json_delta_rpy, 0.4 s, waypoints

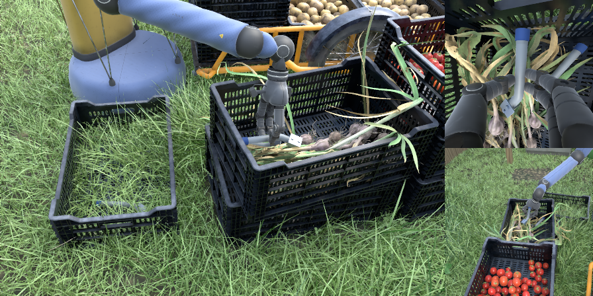R 934 -236 393, 18 -33 -92, -77 53 -35, 15, tips 0 -18 176, 15 20 178, -15 20 178. Camera 1357 -1058 1251, -42 57 -71, 79 61 2

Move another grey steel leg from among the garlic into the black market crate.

{"arm": {"position": {"x": 3.7, "y": 0.2, "z": 42.7}, "grip": 0.01, "thumb": {"thumb_x": 0.0, "thumb_y": 22.1, "thumb_z": -10.1}, "index": {"index_x": 0.0, "index_y": -18.5, "index_z": -7.5}, "middle": {"middle_x": 0.0, "middle_y": -17.5, "middle_z": -7.0}}}
